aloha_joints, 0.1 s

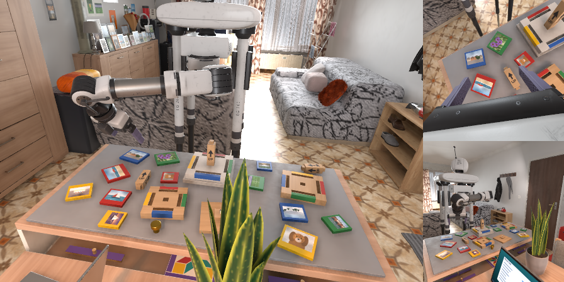R joints -23 104 93 94 48 106 122, 608 -188 182, -54 15 -83, 27 96 0, 106. Torso joints 677. Base. Camera 1322 211 568, -88 -13 -46, -17 99 3
[-0.406, 1.814, 1.619, 1.647, 0.834, 1.844, 2.134, 0.97, 0.677, 0.000, 0.000, 0.000]

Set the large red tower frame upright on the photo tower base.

[-0.163, 1.852, 1.785, 1.484, 0.847, 1.945, 2.337, 0.97, 0.677, 0.000, 0.000, 0.000]
